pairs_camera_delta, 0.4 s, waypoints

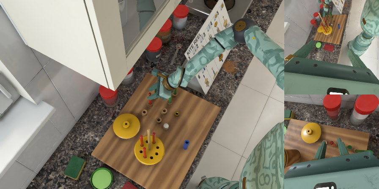R 40 -5 1308, -58 33 74, 10 -88 47, 36. L 60 415 701, 6 -35 94, 85 52 14, 110. Camera 1325, -3 -47 -88

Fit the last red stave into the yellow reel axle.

R: position x=-2 y=+1 z=+4 rotation rx=+0.0 ry=-0.1 rz=+0.2 | L: position x=+1 y=+0 z=-1 rotation rx=+0.0 ry=+0.0 rz=+0.0
